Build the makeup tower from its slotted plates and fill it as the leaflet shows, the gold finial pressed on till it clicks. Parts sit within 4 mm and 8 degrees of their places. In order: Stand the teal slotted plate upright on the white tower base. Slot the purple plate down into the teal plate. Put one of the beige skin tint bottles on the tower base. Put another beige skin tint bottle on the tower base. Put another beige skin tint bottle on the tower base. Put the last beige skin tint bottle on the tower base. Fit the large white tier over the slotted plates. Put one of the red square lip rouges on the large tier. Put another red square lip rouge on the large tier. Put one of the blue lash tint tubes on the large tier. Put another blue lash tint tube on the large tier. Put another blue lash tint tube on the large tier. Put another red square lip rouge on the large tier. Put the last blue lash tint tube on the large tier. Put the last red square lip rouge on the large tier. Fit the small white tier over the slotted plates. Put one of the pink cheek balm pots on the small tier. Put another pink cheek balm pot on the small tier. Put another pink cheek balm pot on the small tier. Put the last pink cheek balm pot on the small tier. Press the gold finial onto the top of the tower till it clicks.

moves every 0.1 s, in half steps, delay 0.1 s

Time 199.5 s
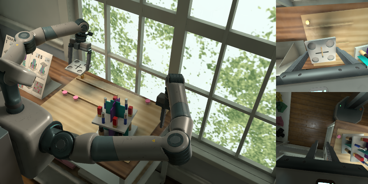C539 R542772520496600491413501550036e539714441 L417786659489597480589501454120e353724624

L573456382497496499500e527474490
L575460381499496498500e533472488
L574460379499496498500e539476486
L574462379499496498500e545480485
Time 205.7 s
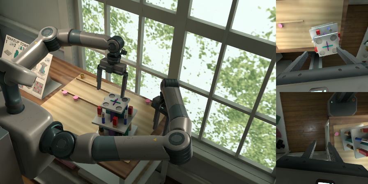C539 R534782522491599491431500572052e540716443 L469760570492598482589499455128e392702602

R446562516498552504500 L362496570507526493500e371500566
R446560516498552504500 L361498568506526494500e368502558
R446560516499550503500 L361500568506528494500
R448562520499550503500 L362500570507528496500
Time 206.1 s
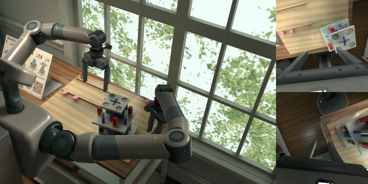C539 R526792525487599493454501589052e541717446 L448759581494599487581497442128e370702613

R447562521501552504500 L362500570507526496500
R448562520501552504500 L363498569507526496500
R448560520501552504500e507530517 L363498569507526493500
R448560520501552504500e507532517 L363498569507528493500
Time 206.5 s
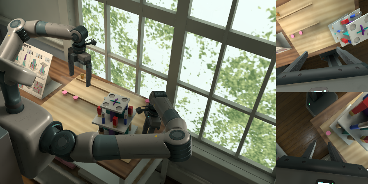C539 R518802529484599496481500598052e542720448 L427759592496600491572497430128e348704620

R448560520501552504500e507532522 L363500569507528493500e351526507
R448562520501550504500 L363500569507526496500
R452568518501544504500 L363498569507526496500
R457572514501536504500 L363498569507526496500
